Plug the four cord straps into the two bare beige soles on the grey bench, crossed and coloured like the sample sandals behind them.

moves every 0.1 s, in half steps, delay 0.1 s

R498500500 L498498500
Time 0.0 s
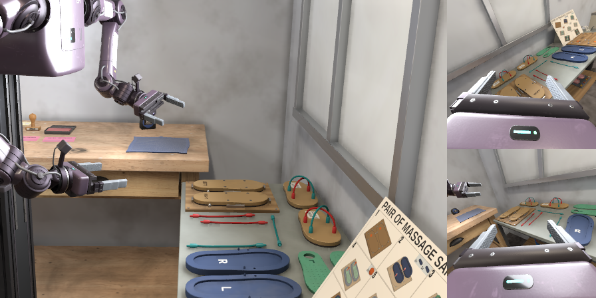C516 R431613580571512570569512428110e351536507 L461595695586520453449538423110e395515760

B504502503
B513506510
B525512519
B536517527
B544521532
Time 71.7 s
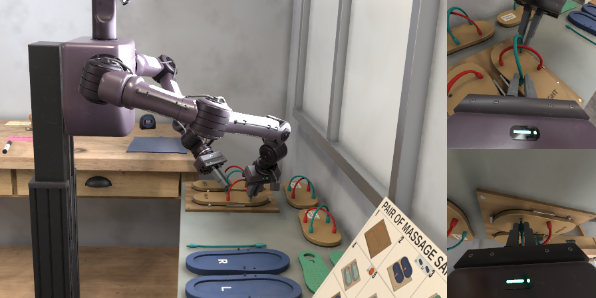C516 R528655665477583551409500458010e492573580 L509654680560562448435499424011e441567773

R498512498 L498512498
R498512498 L498512498
R498516498 L496516498
R498522498 L496520498
R498526496 L496526498500500502500
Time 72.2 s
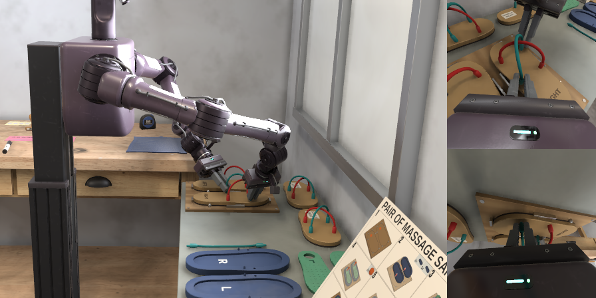C516 R528657665477582552409500458010e492574581 L509657680560561448435499424011e443569772

R498530496 L496528498
hold
R498522496 L494524500
hold
hold
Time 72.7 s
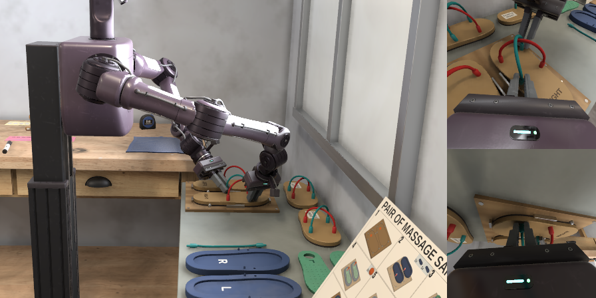C516 R528658665476582553409501458010e492575582 L509657680561559448436499423011e443570772

R498514496 L496516498
R498504496 L496506498
R498496496 L496498498
R498490496 L496492498
R498492496 L496494496
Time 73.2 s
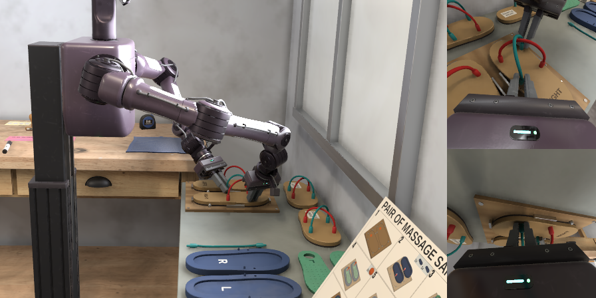C516 R528658665476583551409500458010e492575581 L510657680560561448435499424011e443570772

R496498496 L496500496
R496502496
L496502498
R498500498 L496500498
hold
hold
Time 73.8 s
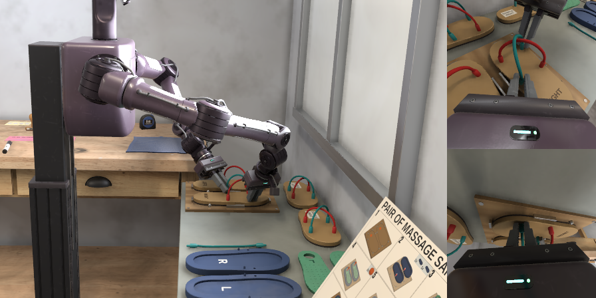C516 R528658665476583551409500458010e492575581 L510657680560561449436499424011e443569772

R498498498500500498522 L496500498500500500533
hold
hold
hold
L500498498
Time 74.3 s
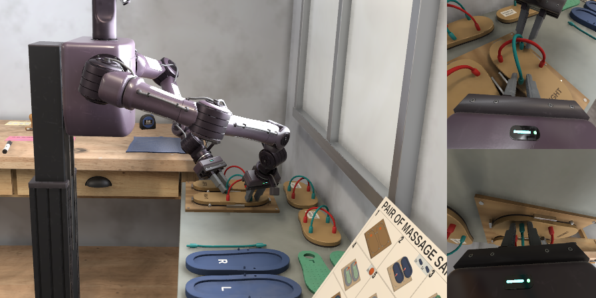C516 R528658665477583551409500458031e492575581 L509658680560561449436499424026e443570772

hold
hold
hold
R498496496 L498496500
R501478486 L492490502
R506460476 L486482507
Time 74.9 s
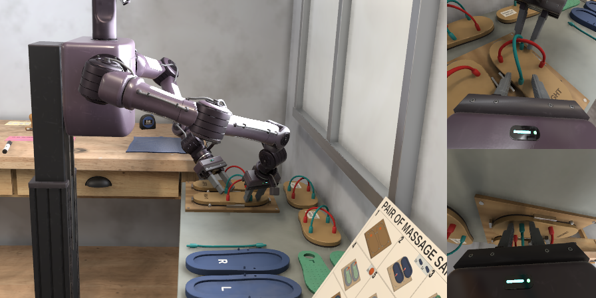C516 R528658665477583551409501458032e492575581 L509657680560561449436499424044e442569772

R508454465502498494500 L481474513
R505460456501494486500 L483466515e463486516
R501476454499490478500 L493456508500498500500
R501492458498488470500 L502450500
R499500458498486468500 L515448489500496500500
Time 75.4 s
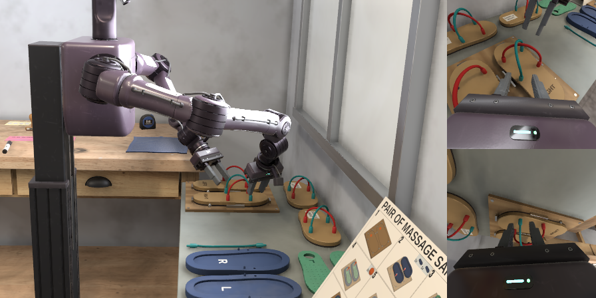C516 R530648655484585550411510454032e490569569 L506649683560561449436499423044e434566776

R499502458498486468500 L523452477500494500500
R499504456496486468500 L522458465500494500500
R497504456494486468500e477486455 L517462457500496498500
R497502458494486468500 L509470451502496498500
R497500458492486468500 L501478446502494500500
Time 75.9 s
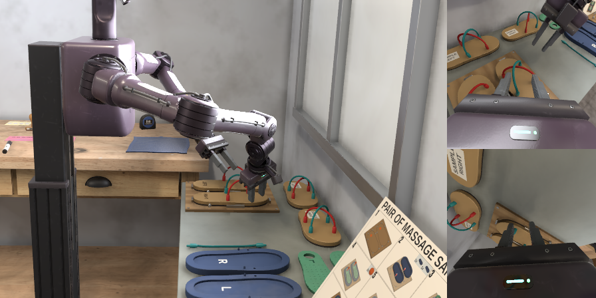C516 R531649644504589546425533442032e484567554 L511637677563561451439499420044e439563775

R497502456490486469500 L494488442500494500500
R497502456490486471500 L490496440500496498500
R497502456490486471500 L486498443500496498500e556514464
R497500456488484471500 L484500443500496500500
R497502456486486471500 L482498443500496500500
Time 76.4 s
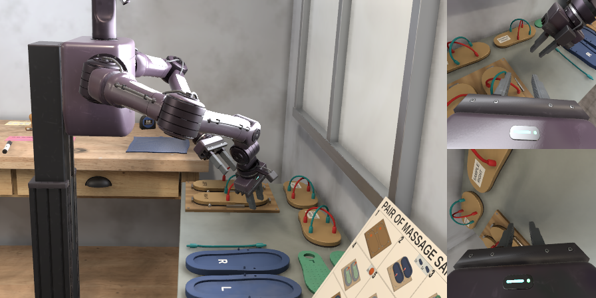C516 R531650632525588540447547430032e476565543 L510634661565561455443500418044e453567767

R497502456484486471500 L479498445500494498500
R495502456484486471500 L475500447
R497500458484488471500 L473498448500496500500
R497500458482488473500e475490478 L469498450500494500500
R497500456480488473500e473494480 L465500452498494498500
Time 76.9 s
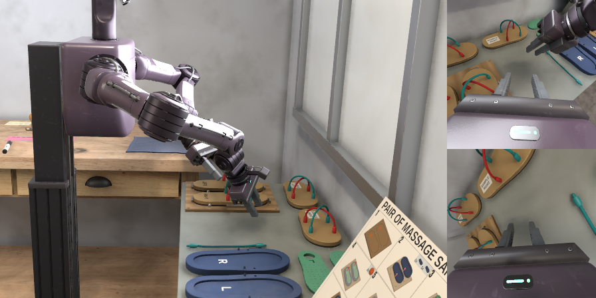C516 R530651619544584532471547417032e467564534 L505634645567561458447500415044e465574755

R497500456480488473500e469500480 L463500454498496498500
R495502458480488473500 L463498456500496498500
R497502460478488473500 L461500456500494500500
R497504460476488475500 L461504458500494500500
R496506462476490475500 L467508460500494498500
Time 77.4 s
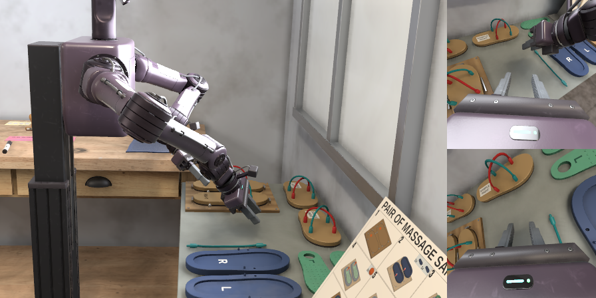C516 R530651607562575523492535407032e458563528 L495634632570560461452500413044e474581740

R498508462476490475500 L475512459500494498500
R498510462474490476500 L484514463500496498500
R498512464474492476500 L488516471498496500500
R496514466475492478500 L493512478
R496512470477494481500 L493508486500498500500
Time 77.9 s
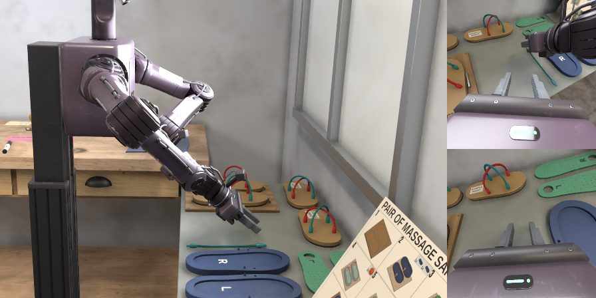C516 R530654596576564513506512401032e453565526 L489637621573559465456500410044e479584724

R497506484485498489500e500518504 L496504492
hold
R498498500
hold
hold
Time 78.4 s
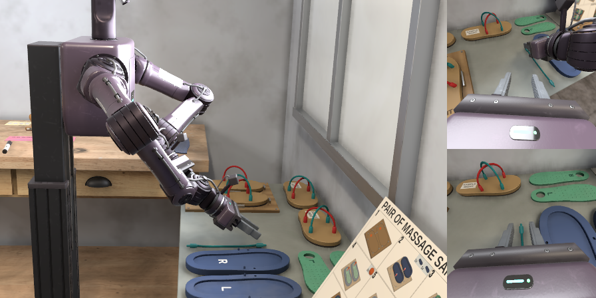C516 R529656592581558508509500400032e452568526 L489639619573559465457500410044e479586720

hold
R498498504 L496500504
R498498506 L496500506
hold
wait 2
R502512504500498498500
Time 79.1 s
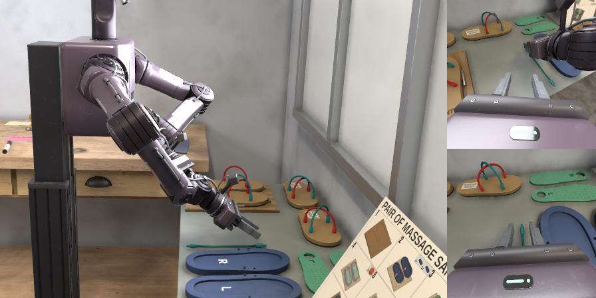C516 R529656592581558508509500400032e453569526 L489639619573559465457500410044e479585721

R506524506
R506526506
R504522504
R500520504
R498516502
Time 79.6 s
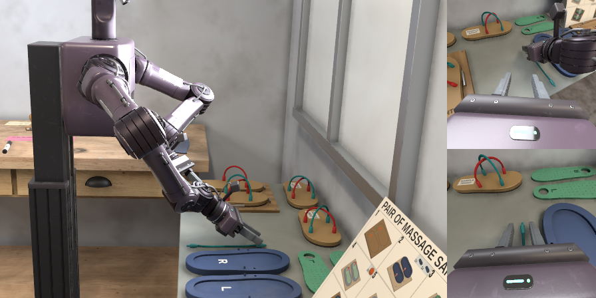C516 R531662593581558508510500401032e456572529 L489639619573559465457500410044e479585721

R498508502
R498502500
R498500500
hold
hold
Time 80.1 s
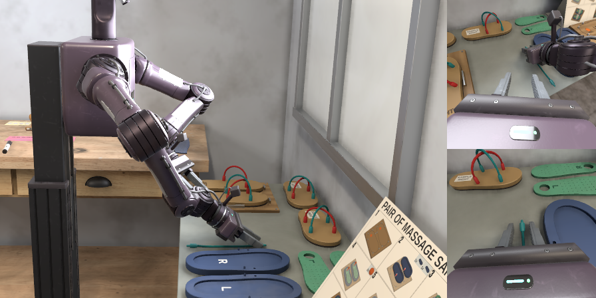C516 R531665593581558508510500401032e457573530 L489639619573559465457500410044e479585721

R498498502498500500468
hold
hold
hold
hold
hold
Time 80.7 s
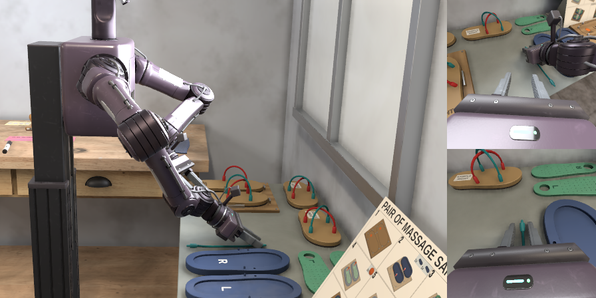C516 R531665593581558508510499401019e457573530 L489639619573559465457500410044e479585721

hold
hold
R498494502
R498478502501500508500 L500502496
R500458500499500518500 L499504492
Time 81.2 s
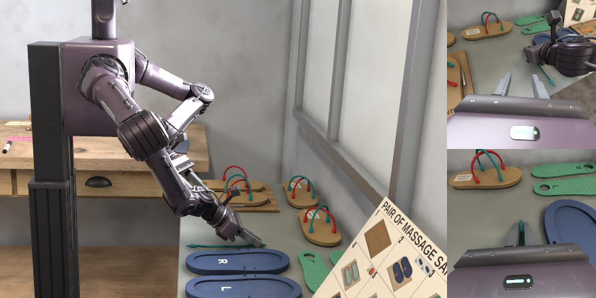C516 R531664593581558508510499401010e457573530 L489639619573559465457500410044e479585721

R500444500498502524500 L499504490
R500440498498504526500 L499504488
R500440496498506528500 L501504488
R499440492498508530500 L501506486
R499442490498510530500e533470512 L501506484
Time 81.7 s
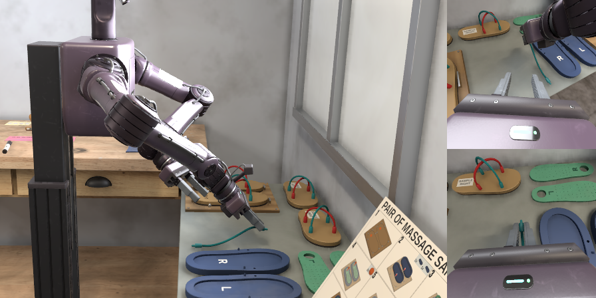C516 R532650592567574506508500400010e452563525 L489640616573559465457500410044e479587718

R497446490498512532500 L501508482
R493450490498514532500 L503510480
R487456491500516532500 L505512478
R486460493502518530500 L504514476
R482468495502520530500 L504514476
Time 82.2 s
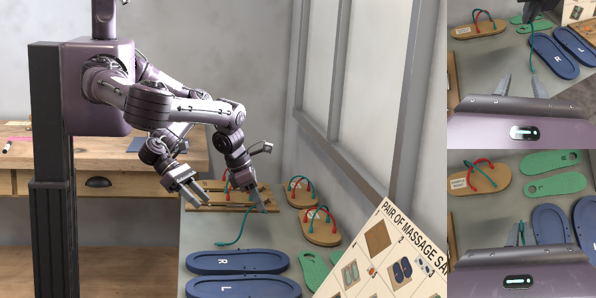C516 R531636589543590499496501400010e461556529 L491643610573559465457500410044e478590712

R480474497502520528500e536476526 L507516478
R478476501504520526500e530466524 L509516479
R474480502506522526500e521468519 L509516481
R470486502506522526500e517478515 L509514483
R470490504505522524500e517478517 L509514483
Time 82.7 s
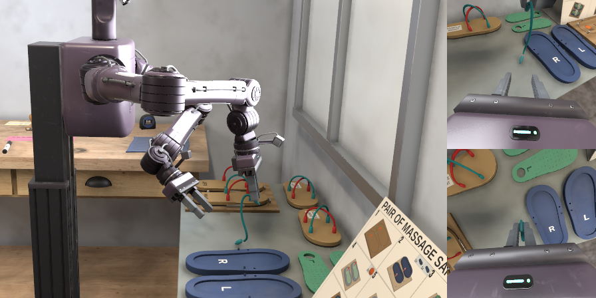C516 R525629588518598496476501403010e468549535 L494648603573559465457500410044e477592706

R472494504507524522500e509478509 L509514485
R476494503507520518500e504484506 L509512489
L507510492
R494498502 L505508492
R496500502500500500500 L506508494
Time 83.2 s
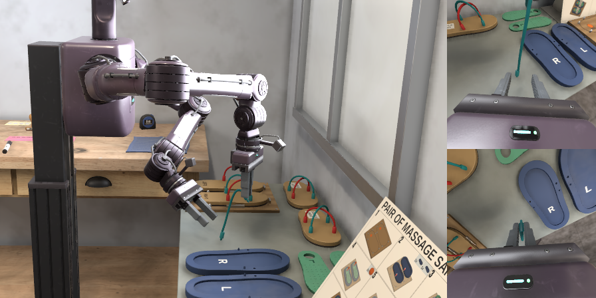C516 R519628588500600500459500409010e470545537 L496652599573559465457500410044e477593702

R498498502 L506508496
L504506496
L502502498
L500500500
hold
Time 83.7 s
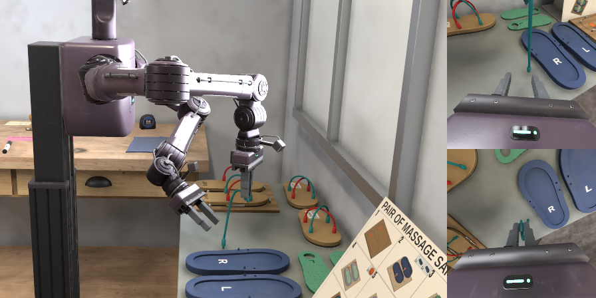C516 R519628588500600500459500409010e470545537 L498654597573559465457500410044e476593701

hold
hold
R496498496 L505508488
R492498493e494490496 L512516471
R491500489e492488495 L516518465
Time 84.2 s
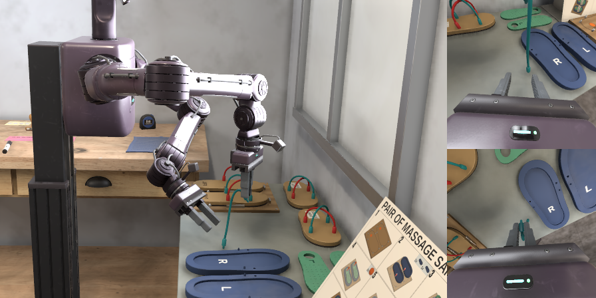C516 R519628588500600500459500409010e469545536 L499655596573559465457500410044e476594699

R491498489e494492496 L516518467
R491498491e494494496 L518516475
R492498493e494492496 L519512485
R492498493e494492496 L519510491
R492498493e494494496 L518508493
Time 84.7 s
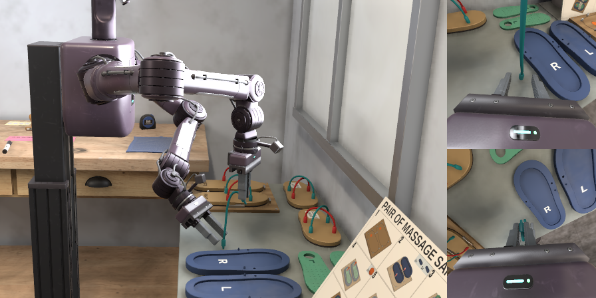C516 R517628584500600500459500409010e466542534 L505660588573559465457500410044e473596691

R494498494e496496498 L510504497
hold
hold
L498498502
hold
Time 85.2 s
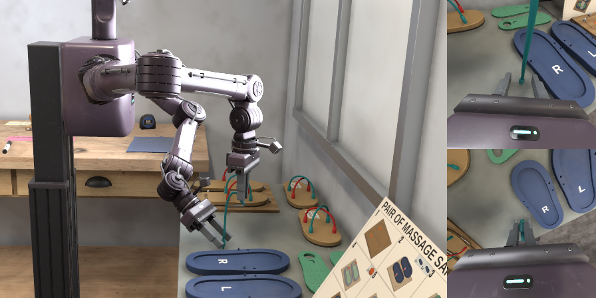C516 R517628583500600500459500409010e465541534 L507662587573559465457500410044e473596690

L498498500500500498460
L498498502500500498460
L498498502500500500460
hold
L498498502498500500468
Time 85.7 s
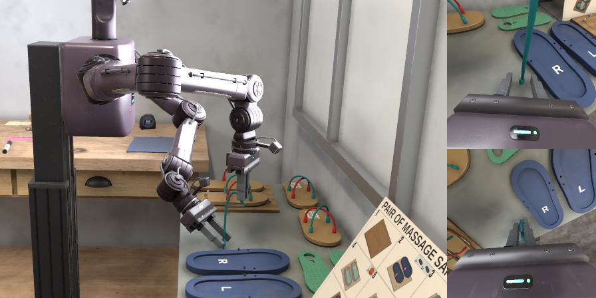C516 R517628583500600500459500409010e465541534 L507662587573559465457500410032e473596690

hold
hold
hold
R498490502500504500500 L498488504502502500500
R500476502502512498500e494486498 L499464508502506500500
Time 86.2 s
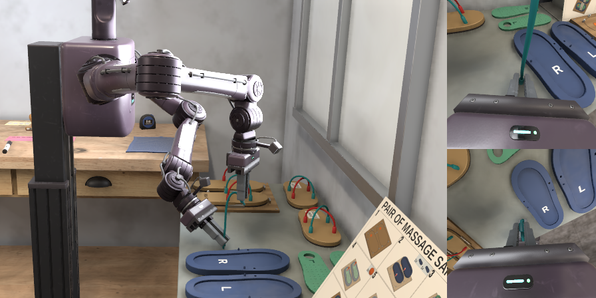C516 R517628583500600500459500409010e465541534 L507662587573559465457500410011e473596690

R502458502506522494500e484474495 L499440512502512502500
R502444502506530494500e477470491 L499422516502516502500
R500440506508532494500e480478493 L501416522502516502500
R501440514508534494500e482478495 L504414530502516504500
R502450526508534496500e492476502 L505424544502516504500
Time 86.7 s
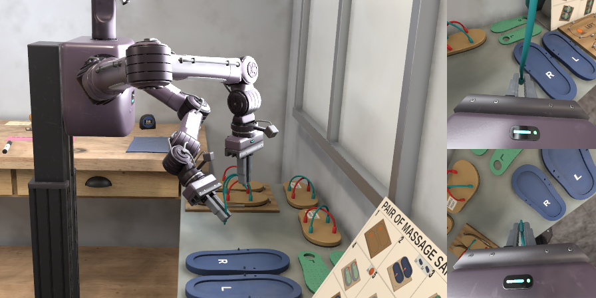C516 R518615584506600505438508422010e460535532 L508643591567561457446501416011e476594701

R503466544510534495500e505482510 L508440562502518502500
R504484558510534495500e515490513 L511460577500518502500
R504504568510532495500e523494517 L511480585500516502500
R503518572512532495500 L512494589502518502500
R501522572512534495500 L512498589502518502500
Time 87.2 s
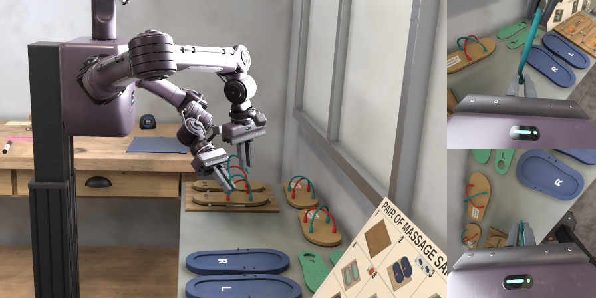C516 R519610598513599511417517447010e462531534 L511631610557563448432500426011e473594725

R498522570514534495500 L510498590500518502500
R496520570514534495500 L510500590500518502500
R493520573514534497500 L510500590500518500500
R493520575514532497500 L512500589500516500500
R493520575514532499500 L512498591500516500500
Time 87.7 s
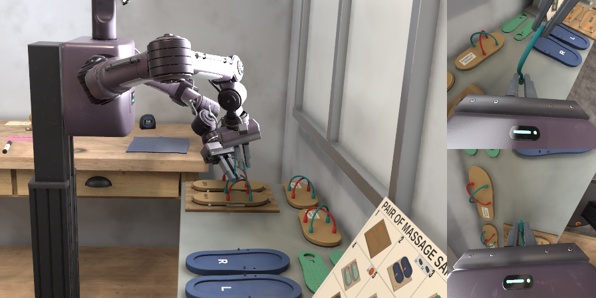C516 R519617618521596517405525479010e470533540 L514631635547564439420500439011e464585750

R489520575516534499500 L512498591500518500500
R487518577516534499500 L510500590500518502500
R487518577516532499500 L510500590500518502500
R487518577516532499500 L512500589500518500500
R485518579518532499500e538512558 L511498587498518500500
